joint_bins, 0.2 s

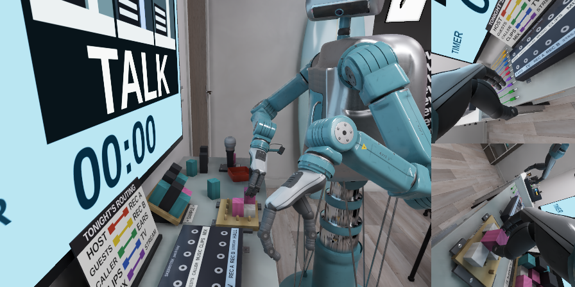R joints 56 9 -92 102 30 -49 1, 341 140 83, 33 9 -94, -6 100 7, 30, tips 14 24 124, 21 69 125, 4 69 125. L joints -20 23 45 135 19 -87 -2, 266 541 165, -14 32 -94, -92 -40 0, 58, tips 15 -10 124, 21 -83 125, 4 -84 125. Torso joints 336. Base. Camera 344 987 482, 13 -95 -27, -99 -13 -1

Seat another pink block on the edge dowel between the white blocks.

130 123 127 124 130 122 127 40 128 128 128 128 128 128 128 128 128 128 128 128 128 128 128 128 155 128 128 128 128 128 128 128 128 128 128 128 128 128
